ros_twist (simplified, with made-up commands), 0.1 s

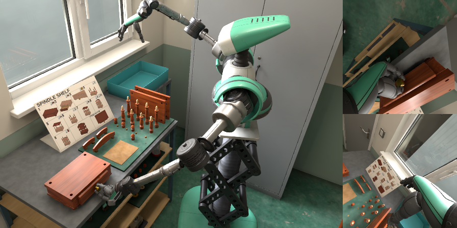R 555 -169 571, 0 0 -100, 100 0 0, 96, tips 15 -12 123, 21 106 124, 4 106 125, -13 107 122, -28 104 102. L 596 380 50, 92 -38 -7, 7 -2 100, 1, tips 8 -36 124, 25 -59 125, 7 -45 69, -10 -42 62, -22 -41 55. Base. Camera 164 1240 1112, 10 -82 -57, -99 -14 3

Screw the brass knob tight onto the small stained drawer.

right_twist: {linear: {x: 0.000, y: 0.000, z: 0.000}, angular: {x: 0.00, y: 0.00, z: 0.00}}
right_gripper: {position: 0.096}
right_thumb: {thumb_x: 0.000, thumb_y: 0.000, thumb_z: 0.000}
right_index: {index_x: 0.000, index_y: 0.000, index_z: 0.000}
right_middle: {middle_x: 0.000, middle_y: 0.000, middle_z: 0.000}
right_ring: {ring_x: 0.000, ring_y: 0.000, ring_z: 0.000}
right_little: {little_x: 0.000, little_y: 0.000, little_z: 0.000}
left_twist: {linear: {x: 0.000, y: 0.000, z: 0.000}, angular: {x: 0.00, y: 0.00, z: 0.00}}
left_gripper: {position: 0.000}
left_thumb: {thumb_x: -0.054, thumb_y: 0.078, thumb_z: 0.020}
left_index: {index_x: 0.043, index_y: -0.072, index_z: 0.024}
left_middle: {middle_x: 0.000, middle_y: 0.000, middle_z: 0.000}
left_ring: {ring_x: 0.000, ring_y: 0.000, ring_z: 0.000}
left_little: {little_x: 0.000, little_y: 0.000, little_z: 0.000}
cmd_vel: {linear: {x: 0.000, y: 0.000}, angular: {z: 0.00}}
